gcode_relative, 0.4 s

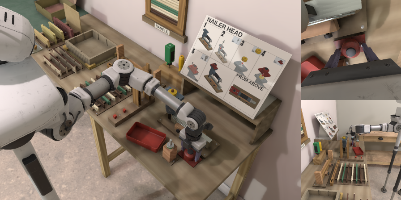R 700 -242 35, 0 -1 -100, 8 -100 1, 68. Base. Camera 92 -714 1110, 44 55 -70, 78 -62 0

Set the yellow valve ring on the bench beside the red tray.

G91 G1 X-0.2 Y-0.3 Z70.0
